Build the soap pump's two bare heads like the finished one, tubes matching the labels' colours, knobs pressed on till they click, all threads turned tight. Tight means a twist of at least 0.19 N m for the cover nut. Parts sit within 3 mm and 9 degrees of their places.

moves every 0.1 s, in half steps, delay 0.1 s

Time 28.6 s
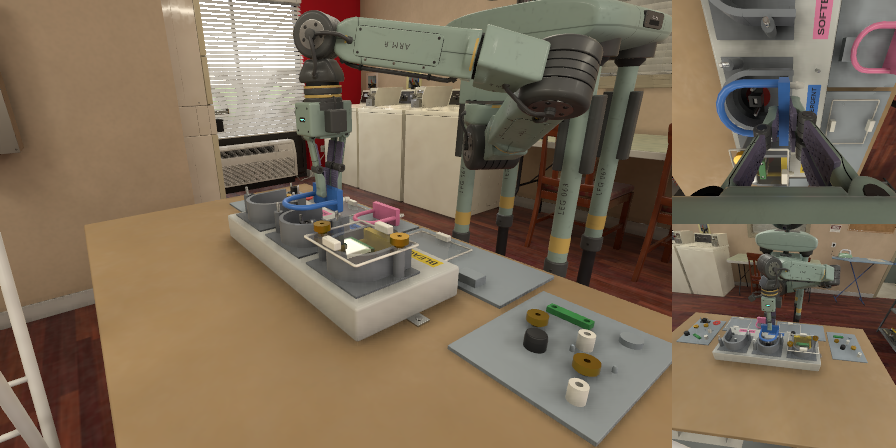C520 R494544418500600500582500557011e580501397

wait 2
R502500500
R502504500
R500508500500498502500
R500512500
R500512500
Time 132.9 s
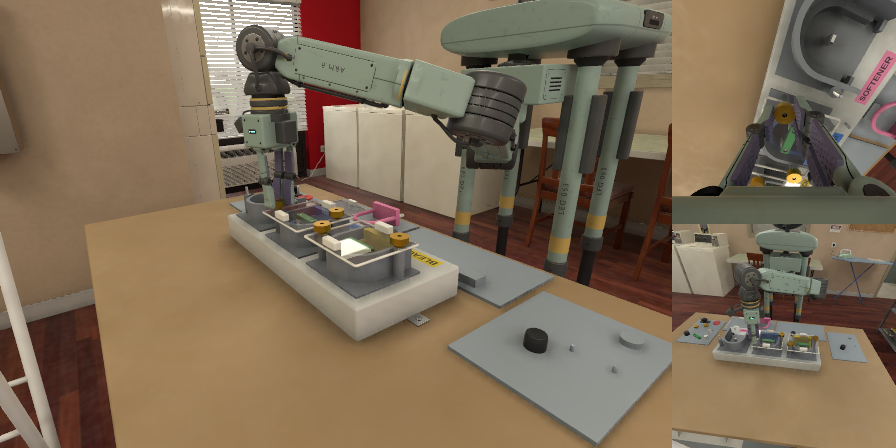C520 R471548419500600500575500566024e556510400

R502502500500610500500
R502502500500612500500e499508498
R502502500500612500500e504492501
R502502500500610500500
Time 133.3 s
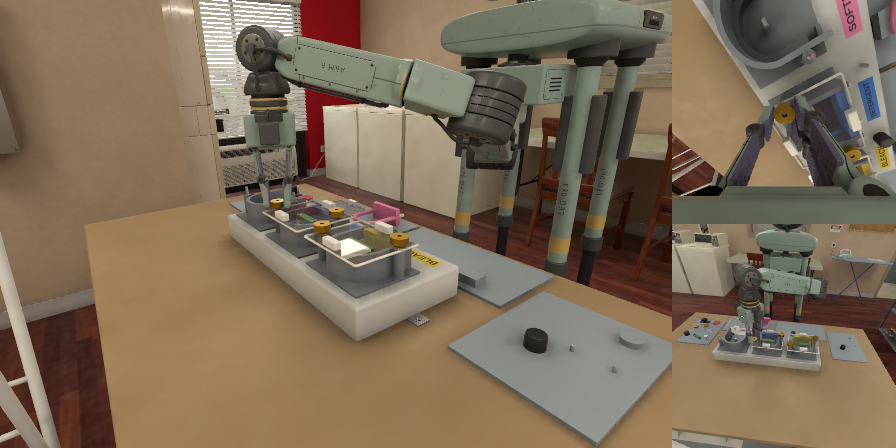C520 R471548419500600500599500489024e556510401

R502502500500610500500
R502502500500612500500e502496500
R502502500500612500500
R502502500500608500500
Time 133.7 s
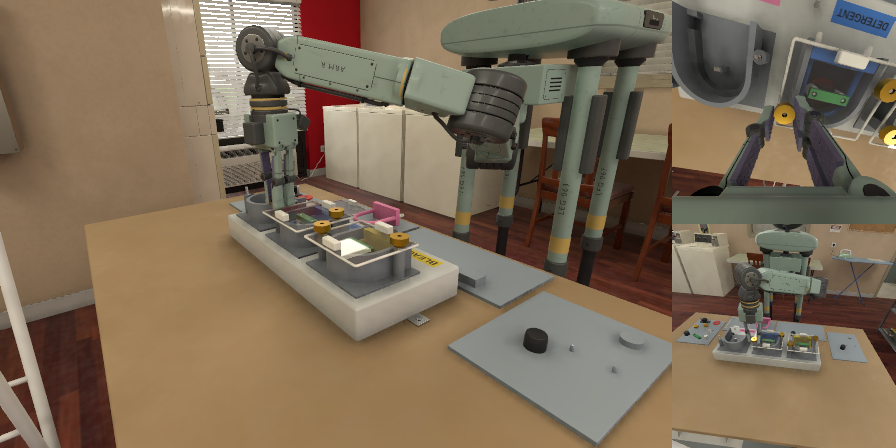C520 R471548419500600500550500414024e556510400

R502502499500606500500
R502502499500588500500
R500502498500564500500
R500502500500534500500
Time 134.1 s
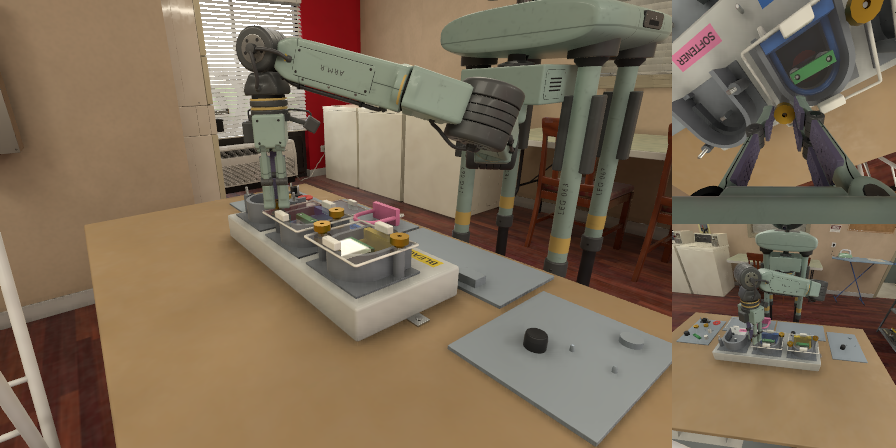C520 R471548419500600500494500400024e555514400

hold
hold
R500502498500476500510
R500502498500450500509
